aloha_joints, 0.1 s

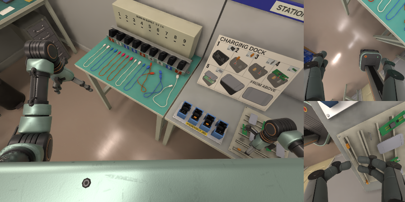R joints -27 49 96 44 -75 60, 253 -494 877, -14 -6 -99, 58 -82 -3, 12, tips 0 -15 129, 12 15 131, -12 14 130. L joints 21 22 93 22 -114 91, 506 359 1050, 0 0 -100, 0 -100 0, 126, tips 0 75 145, 12 -74 147, -12 -74 147. Torso joints 902. Base. Camera 117 -2 1645, 47 -1 -88, -1 -100 0
[0.363, 0.377, 1.625, 0.387, -1.984, 1.593, 1.00, 0.000, 0.075, 0.145, 0.012, -0.074, 0.147, -0.012, -0.074, 0.147, -0.473, 0.859, 1.674, 0.769, -1.310, 1.054, 0.10, 0.000, -0.015, 0.129, 0.012, 0.015, 0.131, -0.012, 0.014, 0.130, 0.902, 0.000, 0.000, 0.000]

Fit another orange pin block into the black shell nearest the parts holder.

[0.364, 0.376, 1.624, 0.385, -1.984, 1.592, 1.00, 0.000, 0.075, 0.145, 0.012, -0.074, 0.147, -0.012, -0.074, 0.147, -0.630, 1.033, 1.621, 0.949, -1.102, 1.032, 0.10, 0.000, -0.015, 0.129, 0.012, 0.015, 0.130, -0.012, 0.014, 0.130, 0.902, 0.000, 0.000, 0.000]
